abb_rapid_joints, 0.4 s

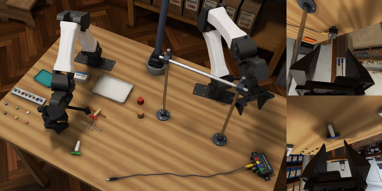R joints 9 17 107 32 117 46, 465 -284 816, 43 -39 -82, 67 74 -1, 54. L joints -39 -43 129 54 92 -7, 212 437 943, 49 43 -76, -57 82 10, 75. Camera 995 286 2013, -54 -19 -82, -33 94 0
T_ROB_R: MoveAbsJ [9.3,17.3,107.0,32.1,117.2,45.6], vmax, fine, tool0;
T_ROB_R: g_MoveTo 54.0;
T_ROB_L: MoveAbsJ [-39.2,-43.3,128.8,53.8,91.7,-7.0], vmax, fine, tool0;
T_ROB_L: g_MoveTo 75.0;

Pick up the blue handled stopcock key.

T_ROB_R: MoveAbsJ [9.1,19.3,110.1,26.5,117.2,45.5], vmax, fine, tool0;
